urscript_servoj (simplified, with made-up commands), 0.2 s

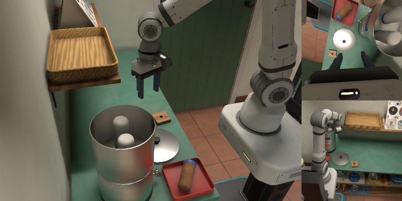R joints 13 9 116 1 54 51, 473 -96 322, 0 1 -100, 90 43 1, 58. Torso joints 511. Camera 664 576 797, -23 -77 -59, -96 27 2
servoj([0.2334, 0.1608, 2.0320, 0.0104, 0.9476, 0.8878])
rq_move(120)
set_torso([0.511])

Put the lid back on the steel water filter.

servoj([0.2674, 0.1803, 2.1131, 0.0047, 0.8451, 0.6768])
